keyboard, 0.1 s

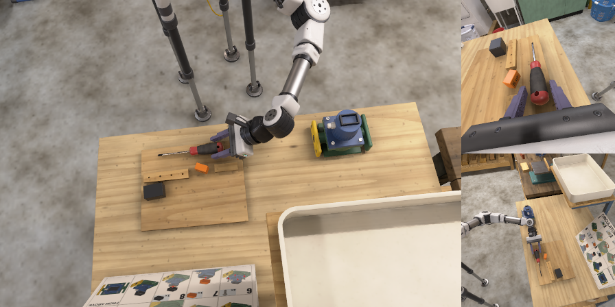R -135 959 361, -81 58 -7, -8 0 100, 46. Base. Camera 995, -9 94 33, 100 9 0

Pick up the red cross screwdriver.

> a1 f2
